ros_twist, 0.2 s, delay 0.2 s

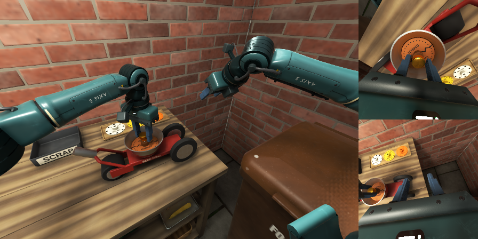R 517 -298 262, 68 7 -73, 10 -99 0, 48. L 519 -48 145, 2 1 -100, 73 68 2, 39. Base. Camera 112 -31 479, 77 -29 -57, -35 -94 0

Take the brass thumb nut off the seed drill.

right_twist: {linear: {x: 0.000, y: 0.000, z: 0.000}, angular: {x: 0.00, y: 0.00, z: 0.00}}
right_gripper: {position: 0.048}
left_twist: {linear: {x: 0.000, y: 0.000, z: 0.000}, angular: {x: 0.00, y: 0.00, z: 0.20}}
left_gripper: {position: 0.000}
cmd_vel: {linear: {x: 0.000, y: 0.000}, angular: {z: 0.00}}
